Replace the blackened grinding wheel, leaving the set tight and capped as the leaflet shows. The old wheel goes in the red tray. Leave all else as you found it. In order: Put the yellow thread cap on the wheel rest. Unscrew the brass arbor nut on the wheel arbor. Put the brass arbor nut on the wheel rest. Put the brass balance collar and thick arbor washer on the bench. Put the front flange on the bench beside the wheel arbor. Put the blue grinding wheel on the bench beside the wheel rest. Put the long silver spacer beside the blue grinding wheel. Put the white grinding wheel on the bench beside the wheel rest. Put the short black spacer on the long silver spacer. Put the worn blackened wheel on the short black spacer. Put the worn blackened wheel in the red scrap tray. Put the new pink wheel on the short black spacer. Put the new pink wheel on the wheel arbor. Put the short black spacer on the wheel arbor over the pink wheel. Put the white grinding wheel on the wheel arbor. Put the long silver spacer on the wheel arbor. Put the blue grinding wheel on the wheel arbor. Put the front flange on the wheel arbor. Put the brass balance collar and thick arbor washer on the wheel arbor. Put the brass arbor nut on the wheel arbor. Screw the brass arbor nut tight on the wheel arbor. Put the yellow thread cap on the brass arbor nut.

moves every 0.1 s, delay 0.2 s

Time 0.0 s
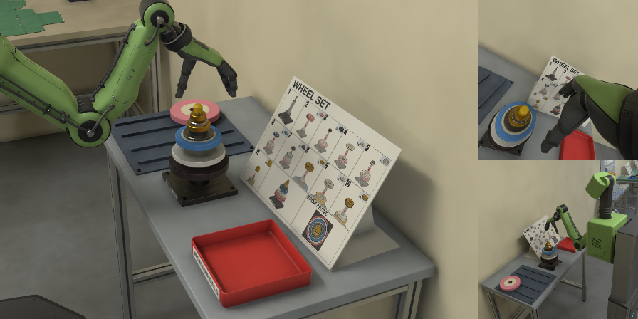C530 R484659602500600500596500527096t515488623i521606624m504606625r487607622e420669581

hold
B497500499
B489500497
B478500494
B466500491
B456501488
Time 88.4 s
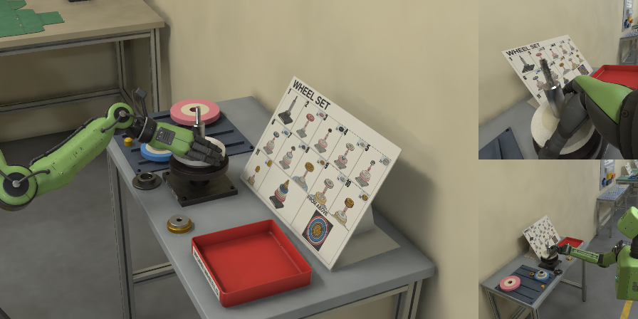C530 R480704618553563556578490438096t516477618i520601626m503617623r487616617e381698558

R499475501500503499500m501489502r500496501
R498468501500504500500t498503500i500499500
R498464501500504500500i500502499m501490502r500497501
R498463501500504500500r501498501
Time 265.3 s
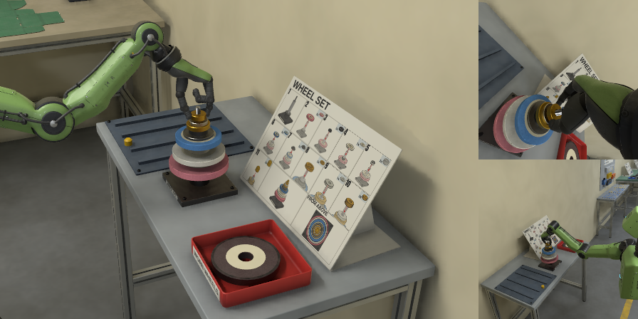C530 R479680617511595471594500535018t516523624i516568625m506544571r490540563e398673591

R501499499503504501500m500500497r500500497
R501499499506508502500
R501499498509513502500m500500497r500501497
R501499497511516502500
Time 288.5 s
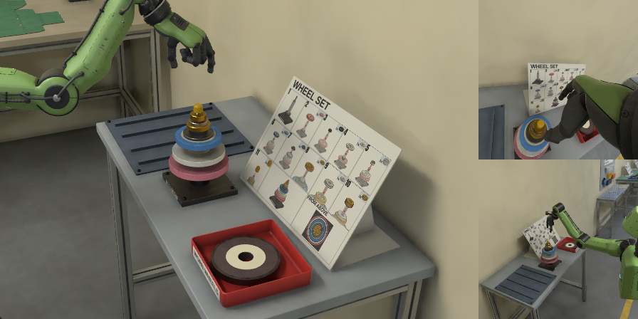C530 R476648613507598520595500470049t515503624i515590625m506543574r490540566e404655589

done
